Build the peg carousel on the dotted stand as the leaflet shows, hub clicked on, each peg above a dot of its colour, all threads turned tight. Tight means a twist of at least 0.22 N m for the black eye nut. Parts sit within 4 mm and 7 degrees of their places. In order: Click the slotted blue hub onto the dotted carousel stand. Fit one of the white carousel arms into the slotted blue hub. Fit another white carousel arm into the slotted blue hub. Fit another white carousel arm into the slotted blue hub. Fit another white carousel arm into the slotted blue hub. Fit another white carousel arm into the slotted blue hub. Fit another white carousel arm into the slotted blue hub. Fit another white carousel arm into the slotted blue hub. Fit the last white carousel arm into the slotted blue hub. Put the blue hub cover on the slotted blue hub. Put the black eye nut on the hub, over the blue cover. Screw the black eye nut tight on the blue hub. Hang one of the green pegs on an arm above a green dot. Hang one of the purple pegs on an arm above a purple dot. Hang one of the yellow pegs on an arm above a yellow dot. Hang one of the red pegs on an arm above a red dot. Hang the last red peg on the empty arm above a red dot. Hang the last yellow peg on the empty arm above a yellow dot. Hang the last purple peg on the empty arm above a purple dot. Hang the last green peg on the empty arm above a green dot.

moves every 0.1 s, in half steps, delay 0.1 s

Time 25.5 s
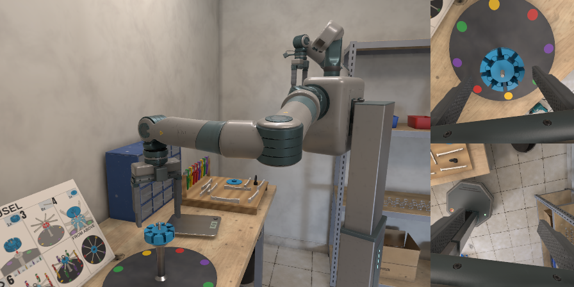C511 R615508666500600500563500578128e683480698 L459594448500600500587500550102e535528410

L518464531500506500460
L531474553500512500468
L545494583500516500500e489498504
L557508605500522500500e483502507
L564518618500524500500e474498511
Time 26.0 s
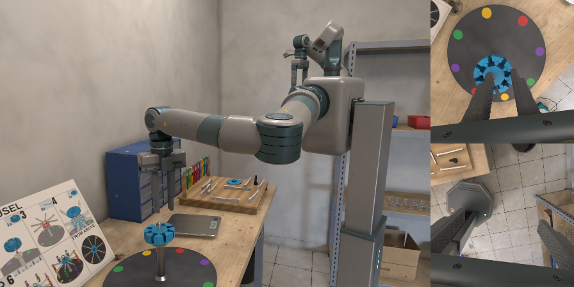C511 R615508666500600500563500578128e683480698 L462589456500600500589500545030e534527410

L565520624500524500500e462488516
L567522623500524500500e451484522
L567522625502524500500e442482528
L569524625502524500500e433480533
L567522625502526500500
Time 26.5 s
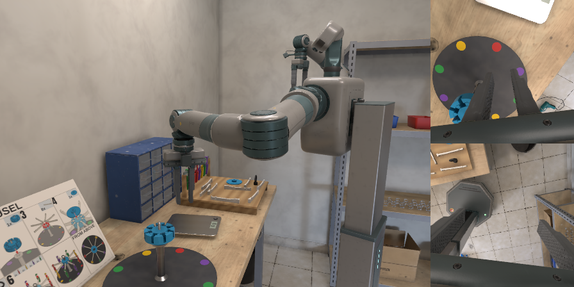C511 R615508666500600500563500578128e683480698 L475593481499600499596501529030e526525414

L567522625502526498500
L567522625502526498500
L567524625504524497500
L567524625502524500500
L567524625502524500500
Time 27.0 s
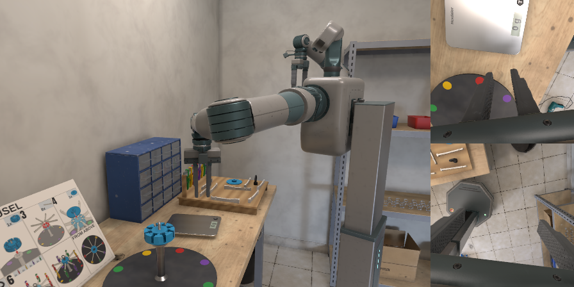C511 R615508666500600500563500578128e683480698 L488598507499600499599501511030e506518426

L567522625502524500500e380466637
L567522625502524498500e384472655
L569522623502526498500e393476672
L569524623502526498500e405486683
L572524620502526500500e420498687
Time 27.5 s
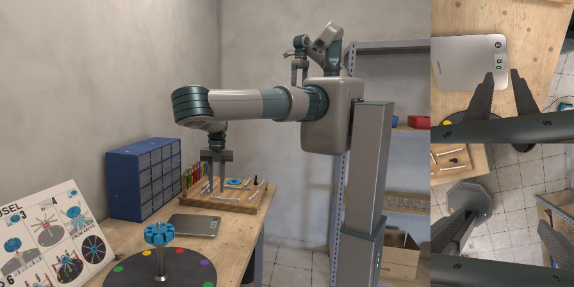C511 R615508666500600500563500578128e683480698 L500603531499600499600501496030e482512455

L576524618502524500500e436506692
L581522615502524500500
L590522609502524500500
L597524601502524500500
L606522593502524498500
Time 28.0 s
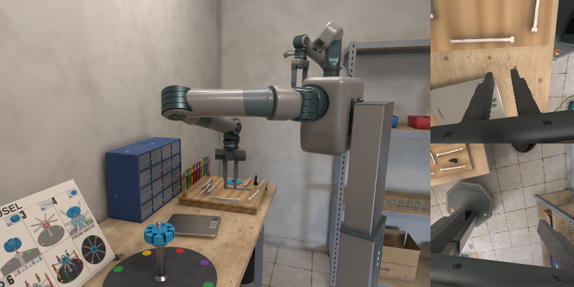C511 R615508666500600500563500578128e683480698 L517609558499600499597500476030e468513496

L606524583502524498500e512540675
L601528570502522500500e521540661
L588532554502518500500e526540633
L562536535502514500500
L538536519
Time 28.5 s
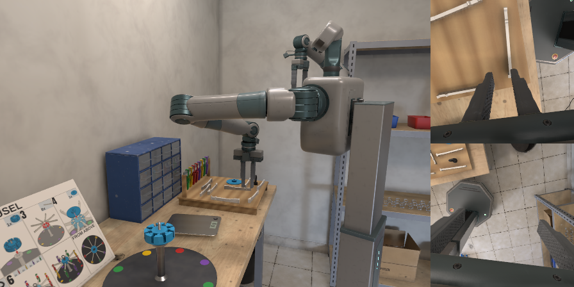C511 R615508666500600500563500578128e683480698 L538615575499600499592500461030e470521533

L518524507
hold
hold
hold
L502500498
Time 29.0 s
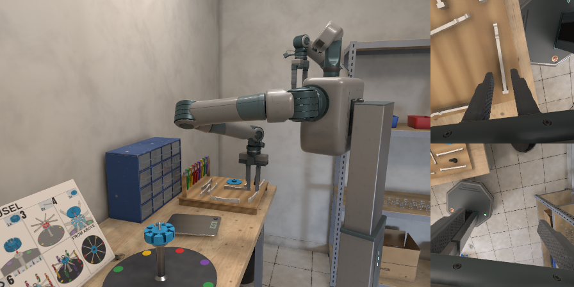C511 R615508666500600500563500578128e683480698 L543619578500600500591500458030e472526539

hold
L501514496
L499530496
L499544494
L499548496
